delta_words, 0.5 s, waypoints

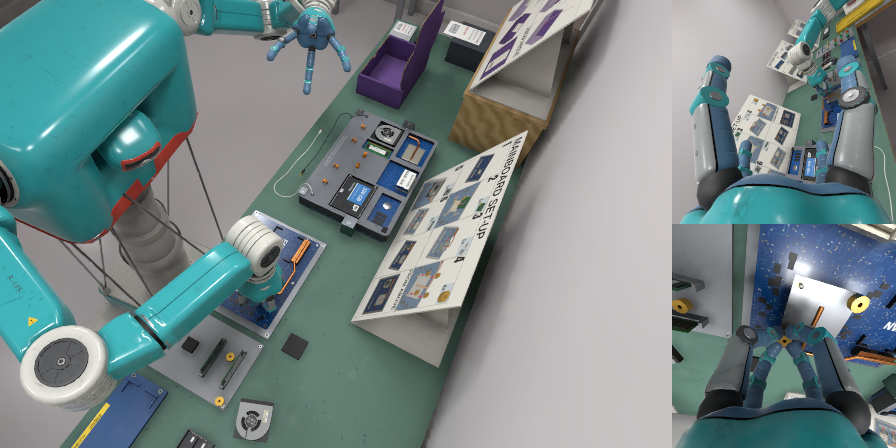R -81 827 356, 0 100 0, 84 0 54, 9, tips 0 -10 122, 11 0 123, 0 13 122, -12 0 123. L -9 551 727, -7 7 -100, -100 -5 7, 126, tips 0 73 123, 73 0 123, 0 -73 123, -73 0 123. Base. Camera 866, 6 84 54, 100 -8 0

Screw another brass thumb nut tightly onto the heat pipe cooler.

R left 1 down 1 cw 60 close 9t500512493i480500488m500482490r520500488 L right 0
